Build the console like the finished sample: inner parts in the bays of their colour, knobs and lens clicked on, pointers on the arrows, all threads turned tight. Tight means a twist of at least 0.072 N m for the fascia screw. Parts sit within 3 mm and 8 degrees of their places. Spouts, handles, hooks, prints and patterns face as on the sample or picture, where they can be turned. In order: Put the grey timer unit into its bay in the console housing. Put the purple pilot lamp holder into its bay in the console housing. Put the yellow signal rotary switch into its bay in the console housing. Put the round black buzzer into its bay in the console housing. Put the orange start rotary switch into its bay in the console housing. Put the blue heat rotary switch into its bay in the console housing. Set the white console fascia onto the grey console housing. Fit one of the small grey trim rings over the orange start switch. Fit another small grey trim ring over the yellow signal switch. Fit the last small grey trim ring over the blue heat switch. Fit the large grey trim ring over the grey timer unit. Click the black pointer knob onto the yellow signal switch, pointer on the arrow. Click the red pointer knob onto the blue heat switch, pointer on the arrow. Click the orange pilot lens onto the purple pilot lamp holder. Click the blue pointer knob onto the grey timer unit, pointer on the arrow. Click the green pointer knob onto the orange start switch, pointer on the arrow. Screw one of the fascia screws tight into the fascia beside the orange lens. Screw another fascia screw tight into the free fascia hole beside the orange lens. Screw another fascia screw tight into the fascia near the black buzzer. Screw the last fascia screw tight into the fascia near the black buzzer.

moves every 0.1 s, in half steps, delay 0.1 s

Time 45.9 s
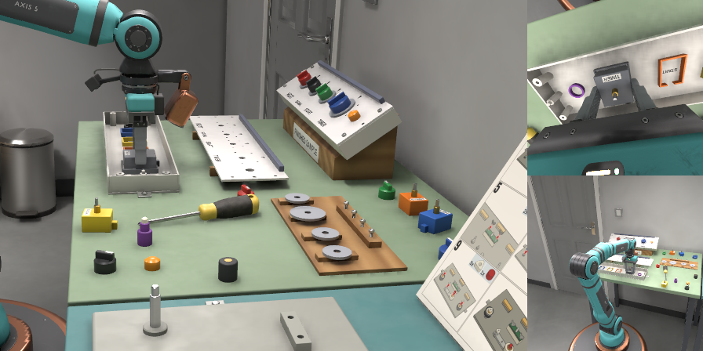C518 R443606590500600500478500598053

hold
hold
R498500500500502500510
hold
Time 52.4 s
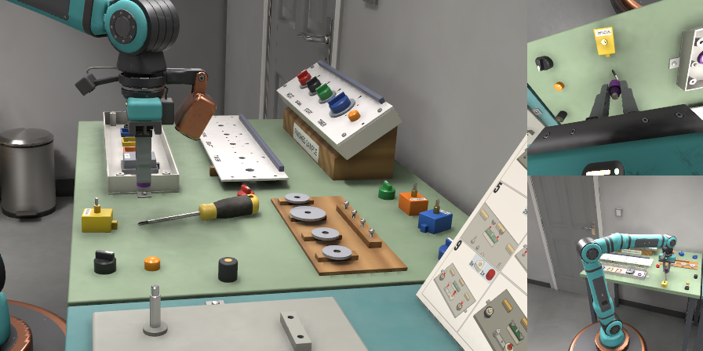C518 R454592528500600499481501598020

R471500659502504500500
R472502658502504498500
R476512644502504498500
R478526624
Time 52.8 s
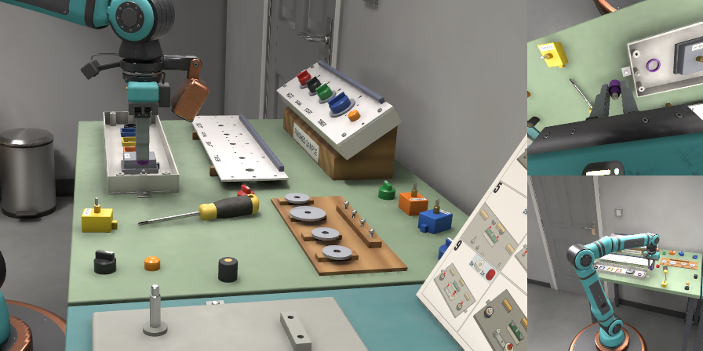C518 R449592555500600499483501599020

R485544589
R488554557
R493550527
R496536512
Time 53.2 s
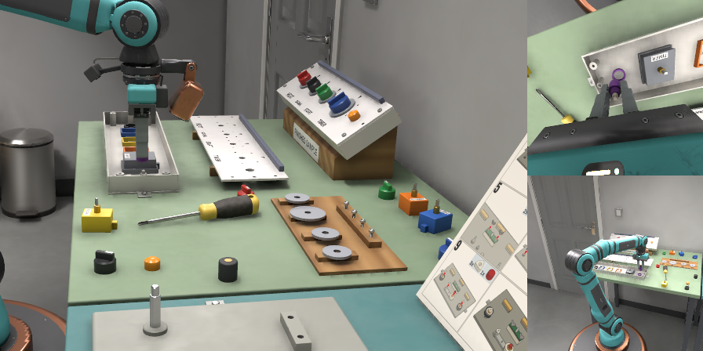C518 R447600570500600499484501599020

R497518504
hold
hold
hold
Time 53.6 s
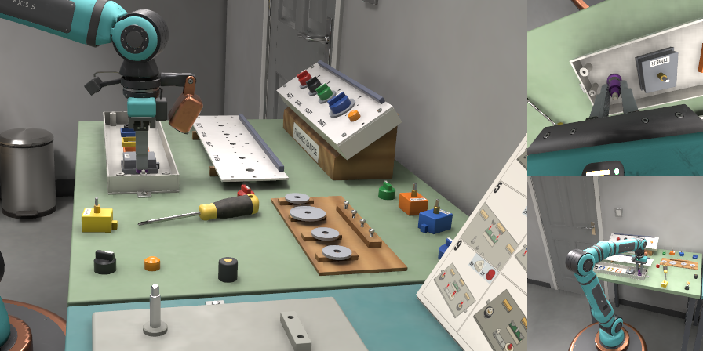C518 R447603571500600500484500599020

hold
hold
R498498498
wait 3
R498508500
R498520500
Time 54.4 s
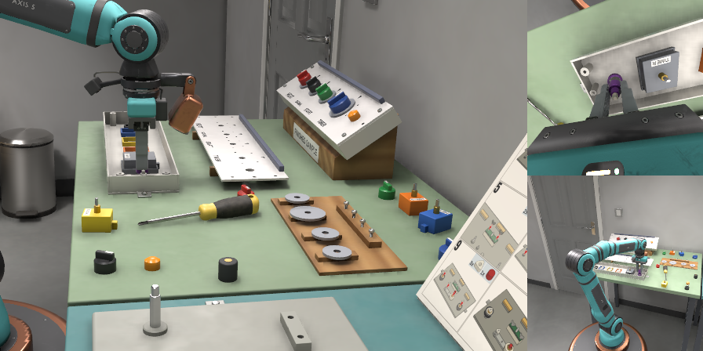C518 R447603571500600500484500599020

R498526500
R498524500
hold
hold
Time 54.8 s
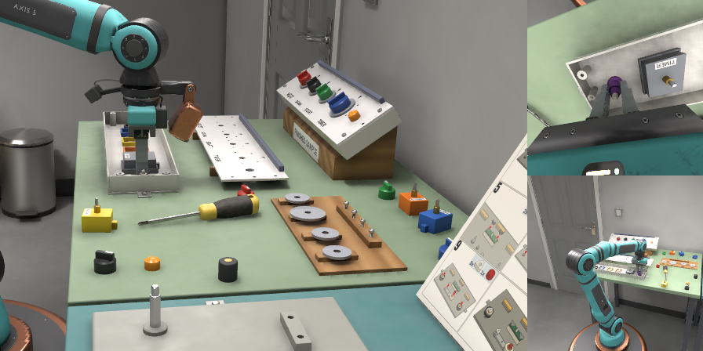C518 R447608570500600500484500599020

R498500502
hold
hold
R498500500500502500510
hold
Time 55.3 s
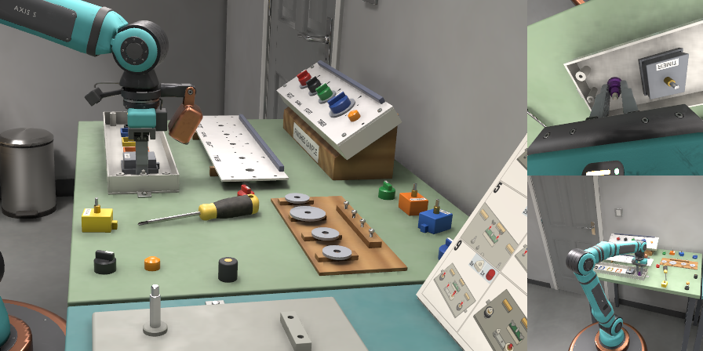C518 R447608571500600500484500599022

hold
hold
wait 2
R498484500
R498470500
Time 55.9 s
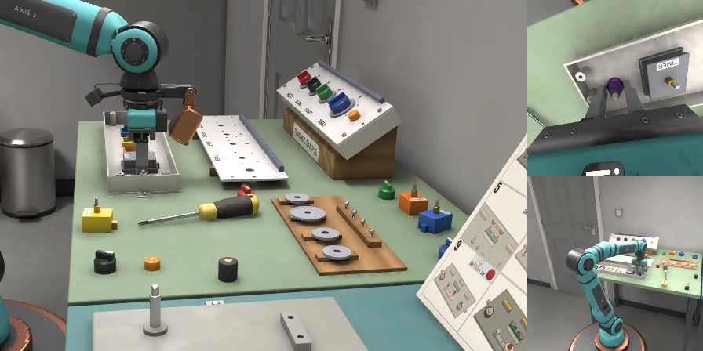C518 R447608570500600500485500599030

R499446496
R496434485
R491434452
R485446417500502500500
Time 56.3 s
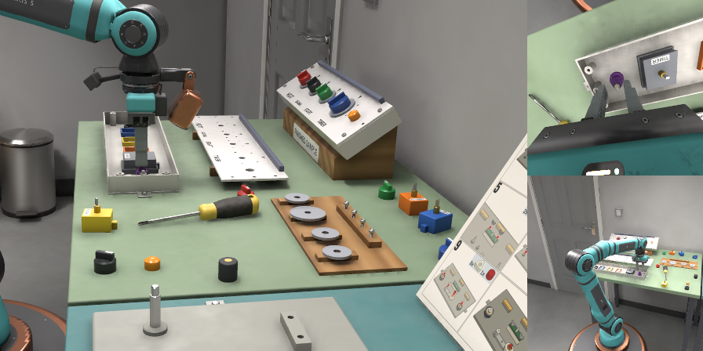C518 R447599569500600500484500599030

R480464383500504500500
R476480367500506500520
R473490354498506500500
R474492353498506502500
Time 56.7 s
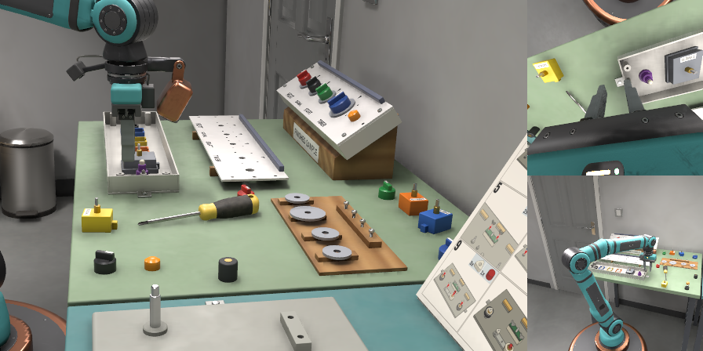C518 R443593549500600501487499599043

R474494360498506502500
R477496374
R479504395498504500500
R484508418
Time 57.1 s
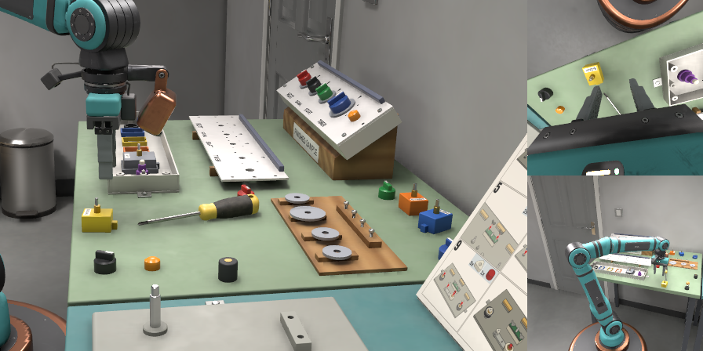C518 R439592524500600501490499600050

R489516447
R493518469
R495512488
hold
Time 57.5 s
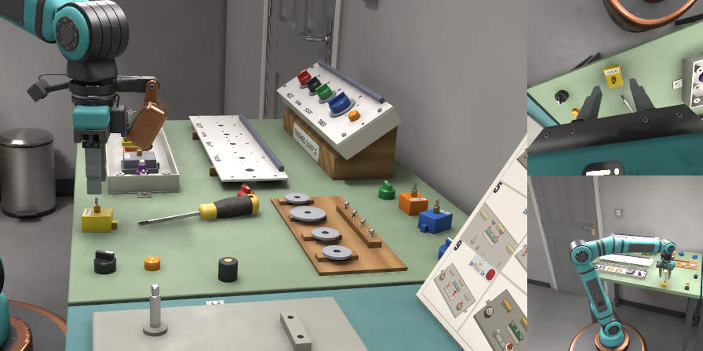C518 R438595516500600500491500600050

hold
hold
R500514502
R500532500
R500550500
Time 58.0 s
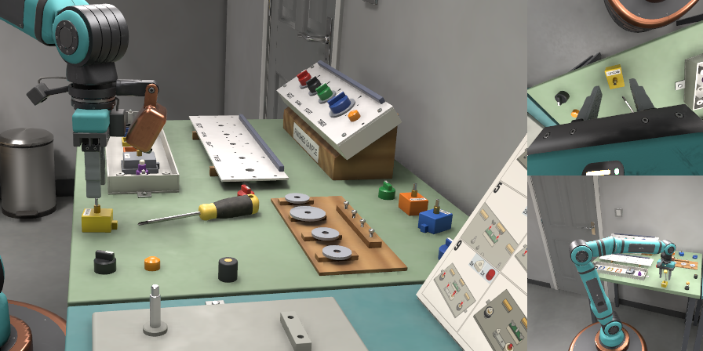C518 R438598516500600500491500600050

R498556500
R498550502
R498536502
R498520502
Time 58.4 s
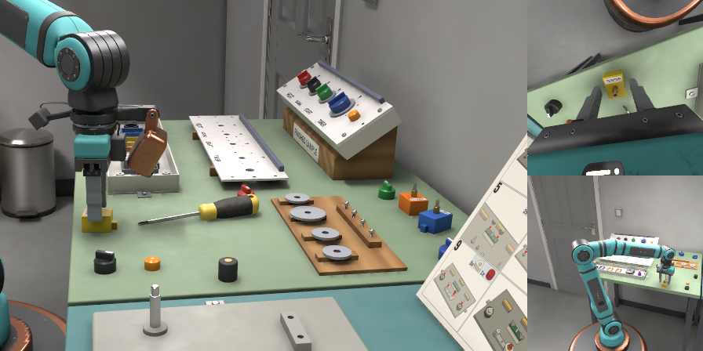C518 R438607516500600500491500600050

hold
hold
R498498500500500500460
R498498500500500500460
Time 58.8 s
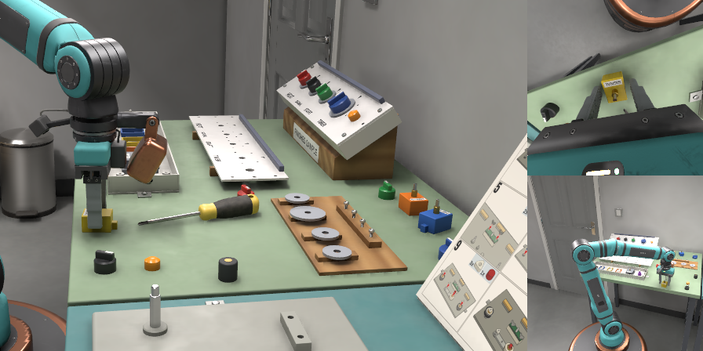C518 R438608516500600500491500600046

R498498500500500500465
hold
R500498502
hold
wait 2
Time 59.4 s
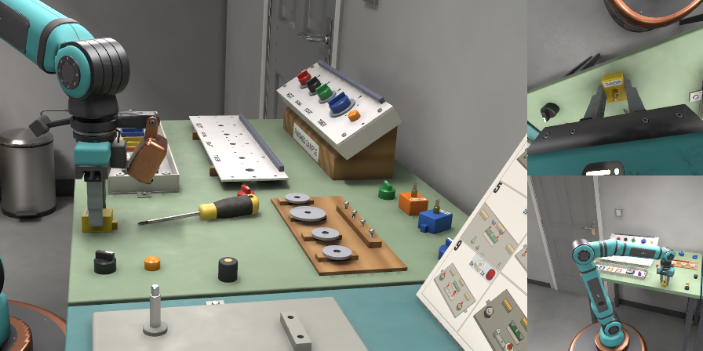C518 R438608516500600500491500600033

R498486500
R496470504
R493446513
R487430531
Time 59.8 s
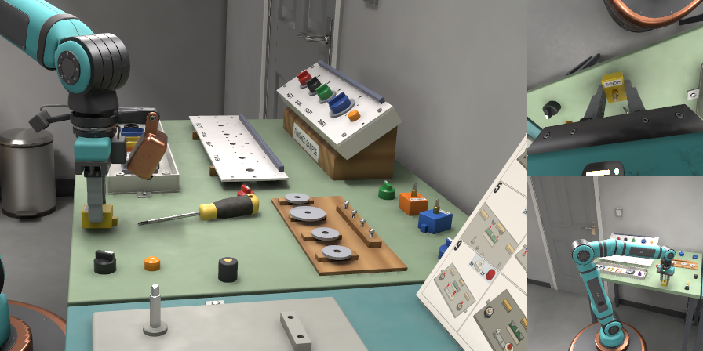C518 R438604517500600500491500600033

R474434562500498500500
R461452593
R449474620500496500500
R444488633500496500500
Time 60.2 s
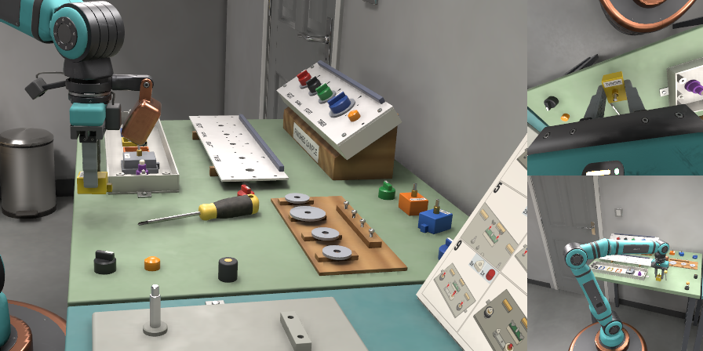C518 R433595528500600499490501599033

R445496641502496500500
R450498643502496500500
R460500636502496500500
R468500625502496500500
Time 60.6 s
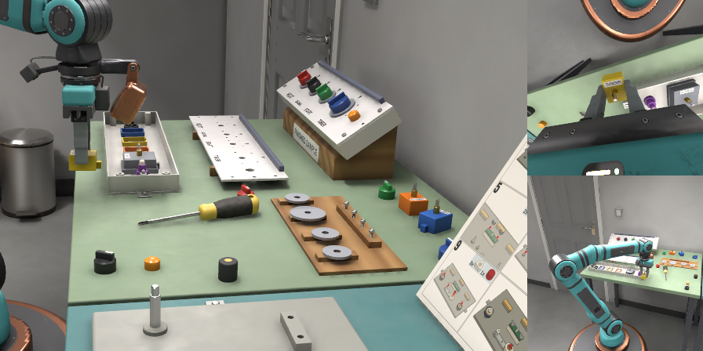C518 R423594555500600499487501599033

R479500616502496500500
R489500612504496501500
R495500608
R502500607502496500500
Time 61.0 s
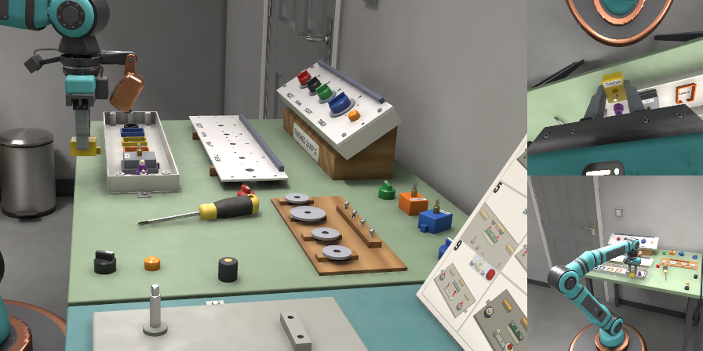C518 R421594575500600499485501599033

R508500606
R515498610502496498500
R522498613
R528500622502496500500
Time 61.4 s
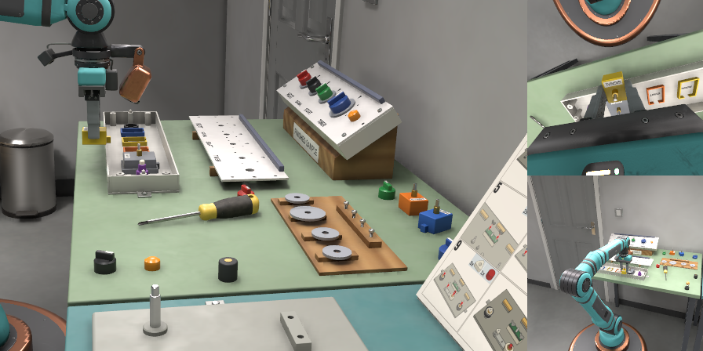C518 R422594591500600499483501599033

R534500630
R538502637502496500500
R537502637504496501500
R533508626
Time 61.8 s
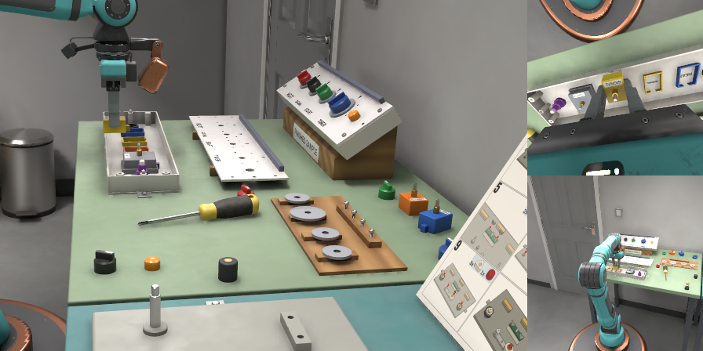C518 R428594613500600499481501598033

R528516606502498500500
R521530578
R514536552
R506534528502498500500
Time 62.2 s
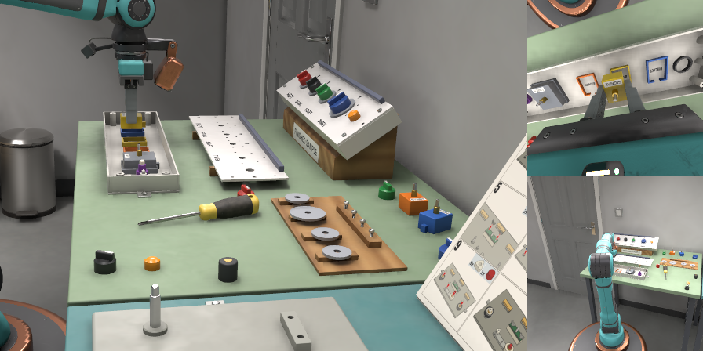C518 R433599632500600499479501598033

R502522511
R500512502
hold
hold
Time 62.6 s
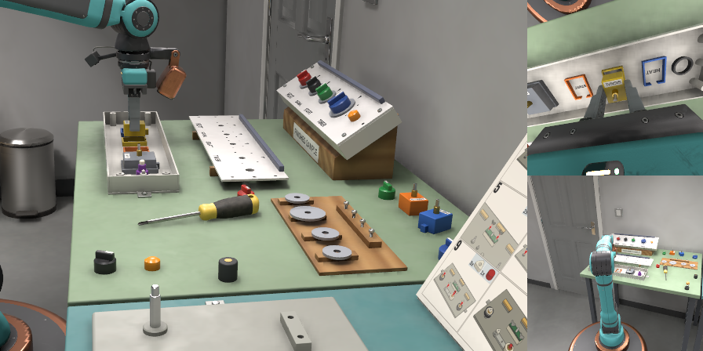C518 R433602633500600500479500598033

hold
R498504500
R498512500
R498520500
R498522500
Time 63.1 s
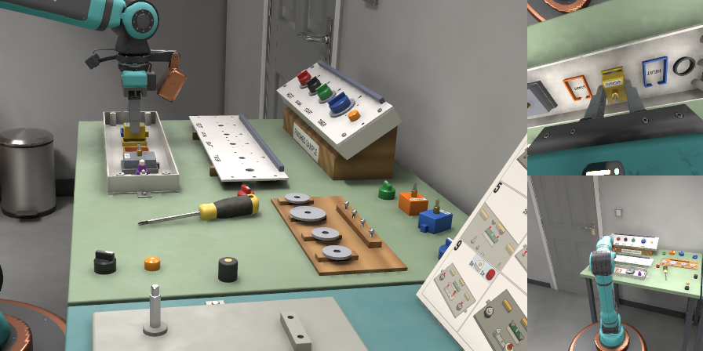C518 R433604633500600500479500598033

R498518500
R498514500
hold
hold
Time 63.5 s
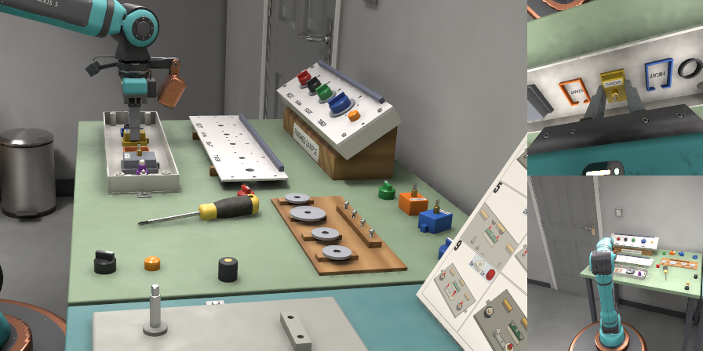C518 R433607633500600500479500598033

hold
R498500500500498500510
hold
hold
hold
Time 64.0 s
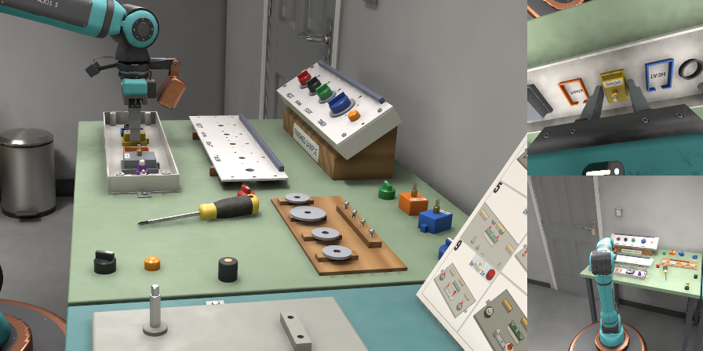C518 R433607633500600500478500597043

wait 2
R498486500
R498470500
R499444496
R503424488
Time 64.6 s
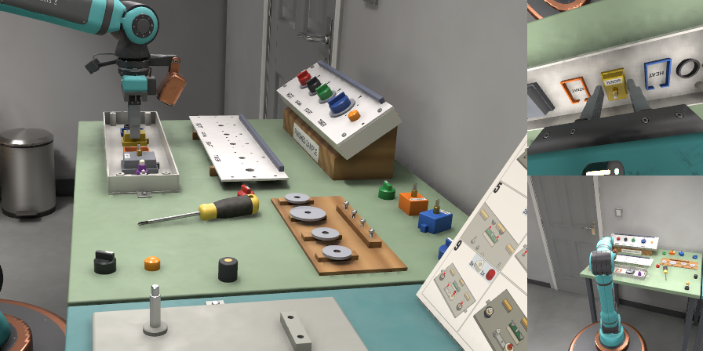C518 R433604633500600500478500597043

R512418466
R520426441500498500500
R532450405500496500500
R542472380500494500497
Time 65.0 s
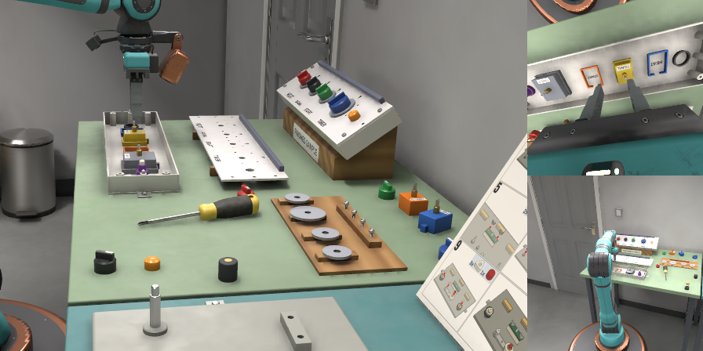C518 R436591626500600501477499597043

R547490365498494500500
R549498362496494499500
R549500358496494499500
R551500356498492499500
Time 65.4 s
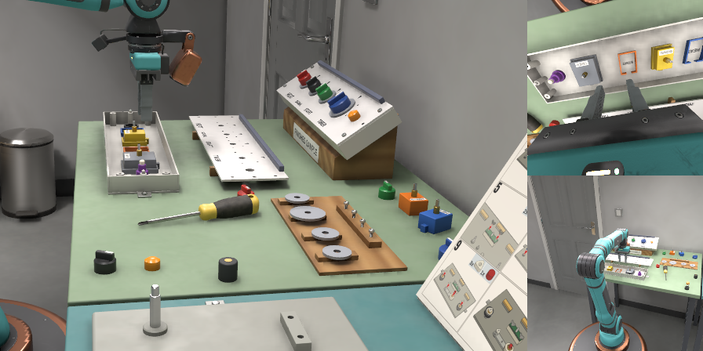C518 R444589604499600501474499596040

R551500354498492499500
R551500354499492498500
R551500353496494499500
R551500353496494499500
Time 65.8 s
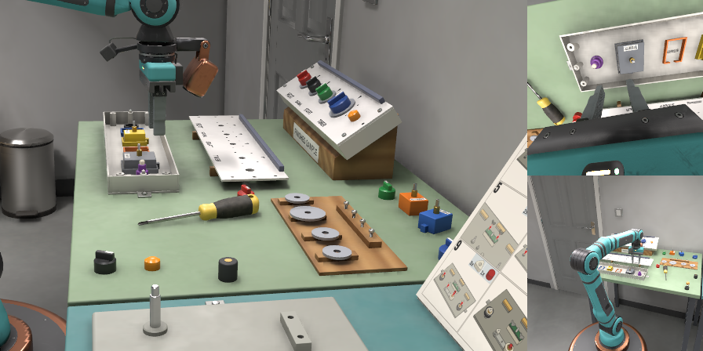C518 R453589578500600501469499595040

R552498353496494499500
R551500355498492499500
R550500354498492499500
R550500354498492499500
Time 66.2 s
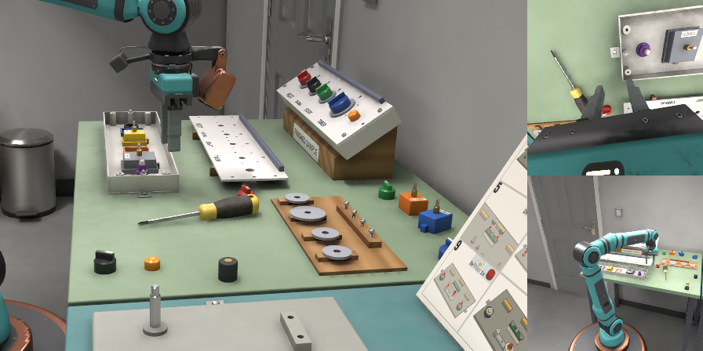C518 R463589550500600501465499594040

R551500353498494499500
R551500352498494499500
R552500353498494499500
R551500354496492500500
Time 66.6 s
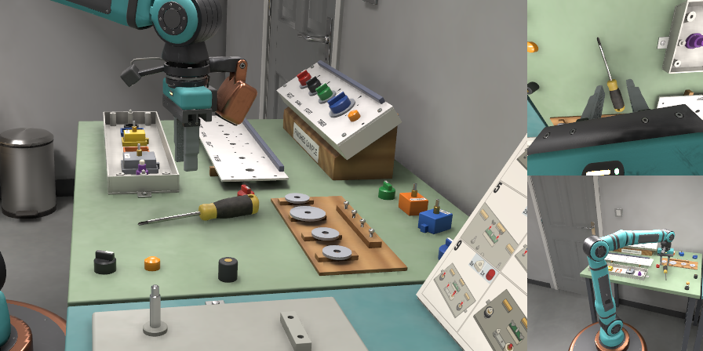C518 R473589525500600501461499592040

R552500355497492501500
R552500355497492501500
R551500356498494499500
R549502360498494499500
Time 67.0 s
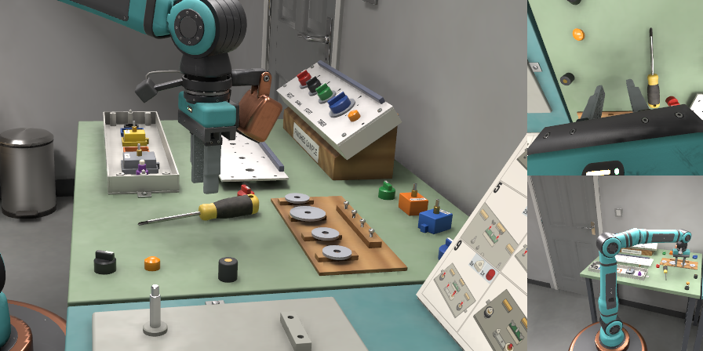C518 R482589499500600501457499590040

R544514375498494499500
R539530392
R527544427498496499500
R515552456
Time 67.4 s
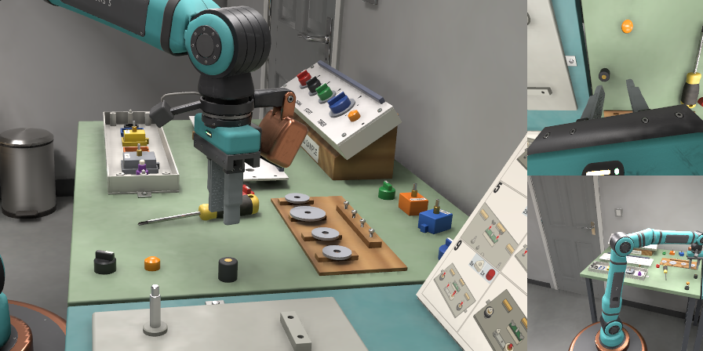C518 R489594479500600501455499589040

R505544480
R501532494
R500516500
hold
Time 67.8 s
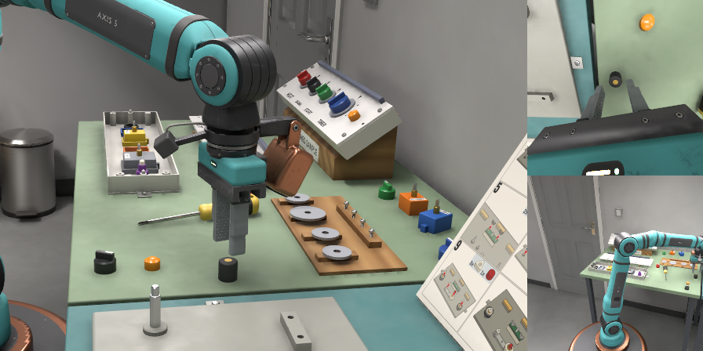C518 R490600476500600500454500589040

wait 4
R498496504
hold
hold
R498498504
hold
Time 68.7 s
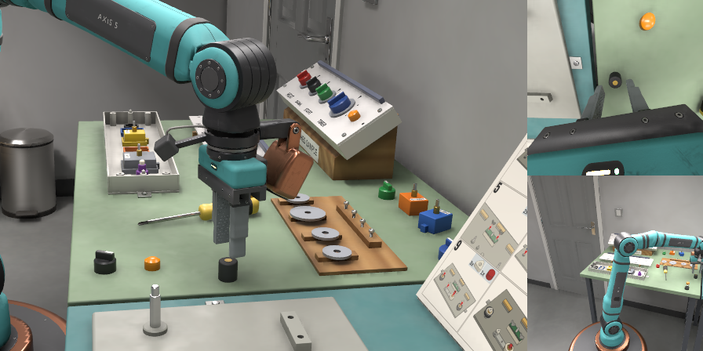C518 R490601477500600500454500589040

hold
R499506502
R499518502
R499530502
R499536502
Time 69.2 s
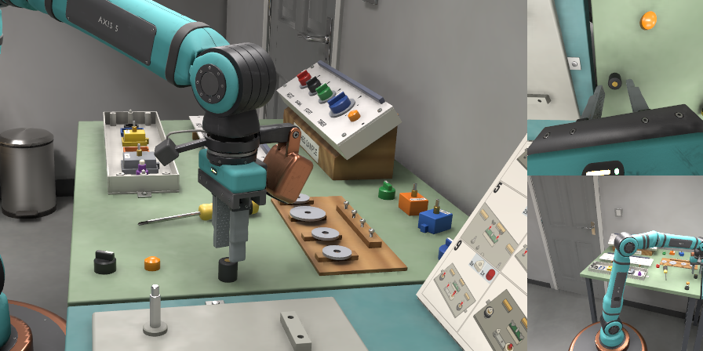C518 R490604477500600500454500589040

R499530502
R499522502
R499510502
hold
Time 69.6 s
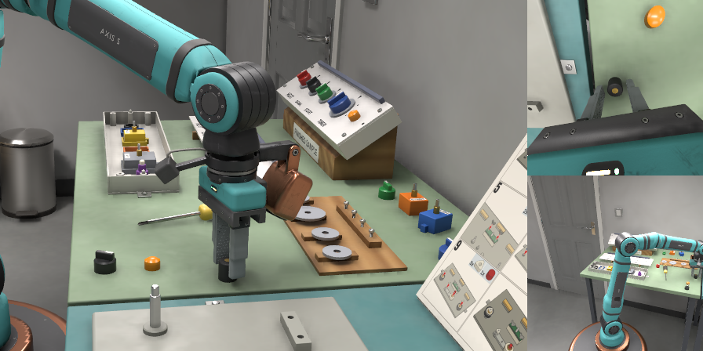C518 R490609477500600500454500589040

hold
R496496503500500500460
hold
hold
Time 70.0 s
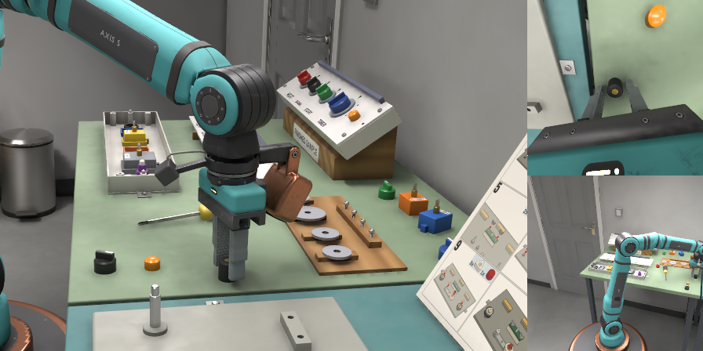C518 R490609477500600500454500589024

hold
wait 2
R499484502
R498468504
R488442514
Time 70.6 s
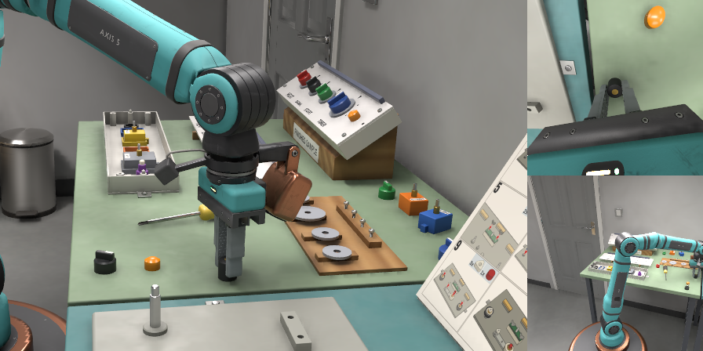C518 R490607477500600500454500589024

R473428531498498499500
R447434560500496500500
R422454586500494500500
R403478607500492500500
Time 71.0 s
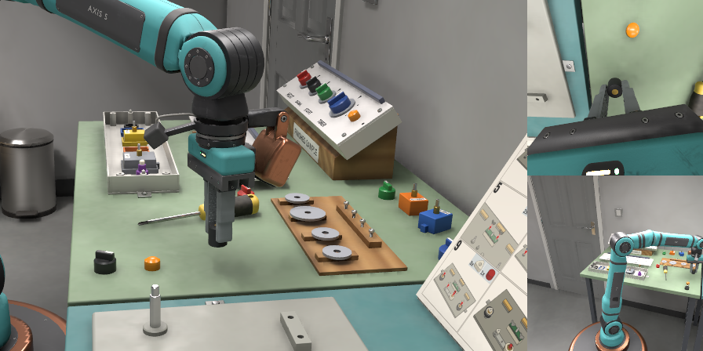C518 R482596485500600500452500588024

R396490617500492500500
R393496621500492500500
R393498621502492501500
R392498620502492501500
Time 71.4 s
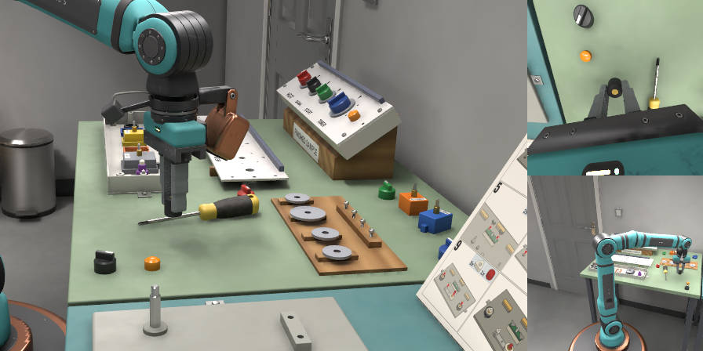C518 R464596506501600499448501585024

R392498619502492501500
R391498621500492500500
R391496620500492500500
R392496620502492501500
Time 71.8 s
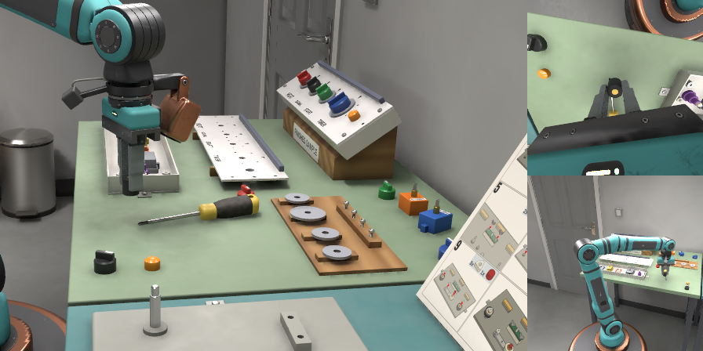C518 R445596527501600499444501583024

R394498621502492501500
R399498624502492501500
R408498628502492501500
R424498628502492501500
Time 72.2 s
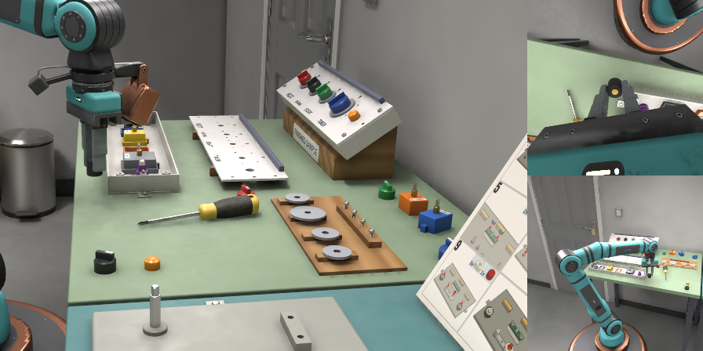C518 R428595548500600499440501580024

R440498623503492500500
R456498615503492500500
R470498609503494500500
R481498603503494500500
